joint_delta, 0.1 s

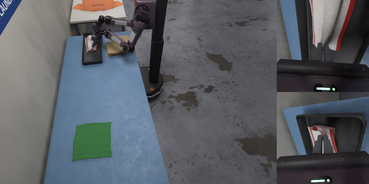R joints 7 -4 2 96 -3 -66 -96, 610 -199 55, 60 7 -79, -79 -9 -61, 3. L joints 23 7 -50 87 31 -73 116, 586 28 53, 59 7 -80, -80 -9 -60, 6. Torso joints 756. Base. Camera 177 1471 1105, -3 -60 -80, -100 5 0

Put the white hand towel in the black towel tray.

R508499502497498485501499 L501499502501499494498497
